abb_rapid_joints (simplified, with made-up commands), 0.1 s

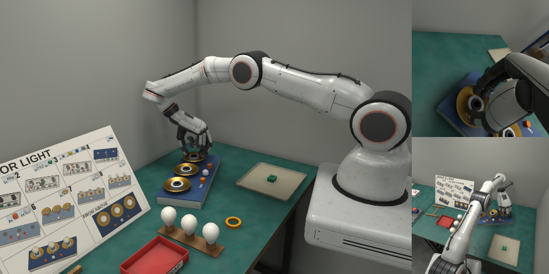R joints 13 70 42 -64 121 104, 673 -240 67, 0 0 -100, -91 -42 0, 35, tips 21 38 176, 33 94 178, 9 94 178, -14 58 94, -31 55 85. Torso joints 576. Base. Camera 151 775 594, 39 -84 -37, -91 -41 -1
MoveAbsJ [12.7,70.5,41.8,-63.6,121.1,103.6], v10, fine, tool0;
g_MoveTo 35.1;
Set_thumb [21.5,37.7,176.5];
Set_index [33.5,94.3,178.1];
Set_middle [8.9,93.9,178.1];
Set_ring [-13.9,57.6,93.5];
Set_little [-30.6,55.1,84.6];
Set_torso [576.1];
Set_base [0.0,0.0,0.0];

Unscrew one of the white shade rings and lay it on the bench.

MoveAbsJ [13.3,72.7,38.1,-64.0,124.7,103.8], v150, fine, tool0;
g_MoveTo 27.4;
Set_thumb [21.5,41.0,176.4];
Set_index [33.5,89.3,178.1];
Set_middle [8.9,88.9,178.1];
Set_little [-30.3,55.0,84.6];
Set_base [-0.1,-0.1,0.0];
